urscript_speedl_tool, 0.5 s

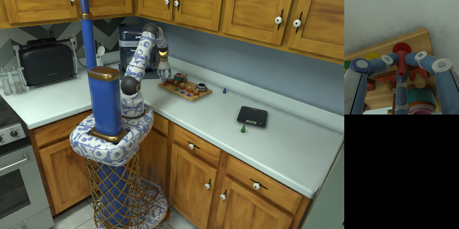R -22 725 1785, 8 100 1, 9 -2 100, 14, tips 0 -14 146, 12 8 145, -14 9 146. Base. Camera 795, 2 50 87, 100 -4 0

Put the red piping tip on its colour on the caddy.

speedl(in_tool([0.002, 0.000, 0.028, 0.00, 0.00, 0.00]), a=5)
rq_move(254)
set_thumb([0.000, 0.000, 0.000])
set_index([0.000, 0.000, 0.000])
set_middle([0.000, 0.000, 0.000])
set_base([0.000, 0.000, 0.000])
